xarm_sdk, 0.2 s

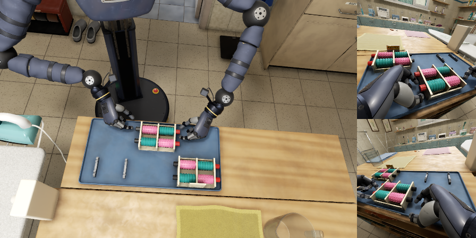R 426 -59 38, 25 66 -71, 94 -35 0, 16, tips 15 25 124, 16 69 126, 6 43 74, -10 40 66, -21 39 59. L 522 131 34, -25 -66 -71, -94 35 0, 16, tips 15 -25 124, 15 -69 125, 6 -43 73, -10 -41 66, -22 -39 59. Camera 856 -84 937, -39 22 -89, 31 95 10
right.set_servo_cartesian([425.7, -59.5, 38.0, 179.9, -45.0, 69.7])
right.set_gripper_position(144)
right.move_thumb(15.3, 24.8, 124.4)
right.move_index(15.6, 68.9, 126.0)
right.move_middle(6.1, 43.3, 74.0)
right.move_ring(-9.8, 39.8, 65.6)
right.move_little(-21.2, 38.9, 59.4)
left.set_servo_cartesian([522.3, 131.2, 33.9, -179.8, -45.1, -110.6])
left.set_gripper_position(140)
left.move_thumb(15.1, -25.2, 124.3)
left.move_index(14.9, -68.9, 125.3)
left.move_middle(5.9, -43.3, 73.3)
left.move_ring(-10.1, -40.6, 65.7)
left.move_little(-21.7, -38.9, 59.4)

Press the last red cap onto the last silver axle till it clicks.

right.set_servo_cartesian([425.8, -59.5, 38.0, 179.9, -45.0, 69.7])
right.move_thumb(15.1, 24.4, 124.4)
right.move_index(15.2, 68.4, 126.0)
right.move_middle(5.7, 43.7, 73.7)
right.move_ring(-9.9, 39.9, 65.8)
right.move_little(-21.0, 39.0, 59.0)
left.set_servo_cartesian([519.0, 126.3, 34.9, -179.9, -45.1, -110.6])
left.set_gripper_position(144)
left.move_thumb(15.1, -25.3, 124.8)
left.move_index(14.7, -68.3, 125.2)
left.move_middle(5.7, -43.5, 73.6)
left.move_ring(-10.2, -40.6, 65.9)
left.move_little(-21.1, -38.8, 59.4)
